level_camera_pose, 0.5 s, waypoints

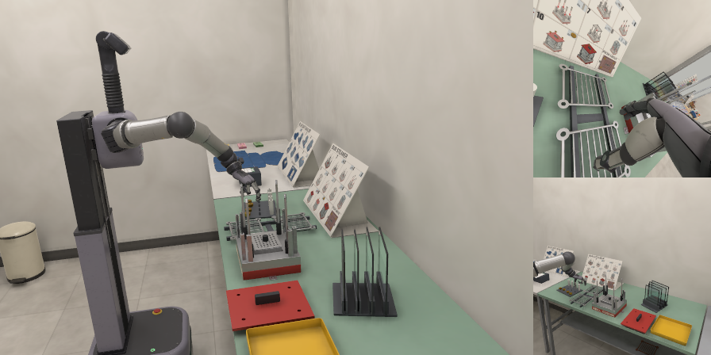R -101 587 1663, 6 100 -1, 76 -5 -65, 73, tips 13 -4 104, 20 82 105, 5 82 105, -8 34 55. Base. Camera 1503, -2 29 96, 100 6 0
R475647666506600499576495435073t500500500i500500500m500500500r500500500 B500500500

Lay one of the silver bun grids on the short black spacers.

R468664666502600492522492403073i500501499
